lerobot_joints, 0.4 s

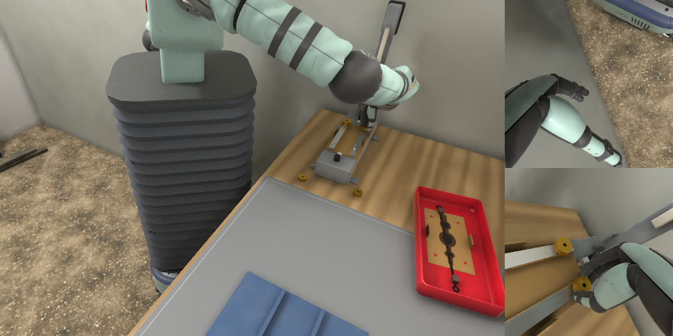R joints 57 46 -72 78 112 -50 -35, 497 -136 838, -1 -2 -100, 23 97 -2, 16, tips 11 25 104, 21 53 105, 6 55 105. L joints -29 10 0 51 0 -30 0, -102 383 500, -68 30 -67, -70 0 71, 81, tips 13 10 103, 18 -89 104, 3 -89 105. Torso joints 310. Base. Camera -3 -906 1366, 15 75 -64, 98 -17 3
{"right_j1.pos": 57.1, "right_j2.pos": 45.9, "right_j3.pos": -71.7, "right_j4.pos": 77.8, "right_j5.pos": 112.5, "right_j6.pos": -49.7, "right_j7.pos": -35.1, "right_grip.pos": 20, "right_thumb_x.pos": 11.3, "right_thumb_y.pos": 25.3, "right_thumb_z.pos": 103.8, "right_index_x.pos": 21.0, "right_index_y.pos": 53.4, "right_index_z.pos": 105.2, "right_middle_x.pos": 6.2, "right_middle_y.pos": 54.6, "right_middle_z.pos": 104.6, "left_j1.pos": -28.5, "left_j2.pos": 9.9, "left_j3.pos": 0.3, "left_j4.pos": 51.0, "left_j5.pos": 0.0, "left_j6.pos": -30.5, "left_j7.pos": -0.2, "left_grip.pos": 100, "left_thumb_x.pos": 12.7, "left_thumb_y.pos": 10.3, "left_thumb_z.pos": 103.3, "left_index_x.pos": 17.8, "left_index_y.pos": -89.0, "left_index_z.pos": 104.3, "left_middle_x.pos": 3.4, "left_middle_y.pos": -89.5, "left_middle_z.pos": 105.3, "t1.pos": 310.2, "forward.pos": 0.0, "left.pos": 0.0, "turn_left.pos": 0.0}

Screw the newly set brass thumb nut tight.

{"right_j1.pos": 49.3, "right_j2.pos": 47.8, "right_j3.pos": -66.9, "right_j4.pos": 95.4, "right_j5.pos": 56.2, "right_j6.pos": -51.1, "right_j7.pos": 47.1, "right_grip.pos": 4, "right_thumb_x.pos": 15.3, "right_thumb_y.pos": 30.5, "right_thumb_z.pos": 102.6, "right_index_x.pos": 19.3, "right_index_y.pos": 49.0, "right_index_z.pos": 104.2, "right_middle_x.pos": 5.0, "right_middle_y.pos": 51.7, "right_middle_z.pos": 103.8, "left_j1.pos": -28.7, "left_j2.pos": 9.9, "left_j3.pos": 0.2, "left_j4.pos": 51.4, "left_j5.pos": 0.1, "left_j6.pos": -30.6, "left_j7.pos": -0.3, "left_grip.pos": 100, "left_thumb_x.pos": 12.7, "left_thumb_y.pos": 10.3, "left_thumb_z.pos": 103.3, "left_index_x.pos": 17.8, "left_index_y.pos": -89.0, "left_index_z.pos": 104.3, "left_middle_x.pos": 3.4, "left_middle_y.pos": -89.5, "left_middle_z.pos": 105.3, "t1.pos": 309.3, "forward.pos": 0.1, "left.pos": 0.0, "turn_left.pos": 0.0}
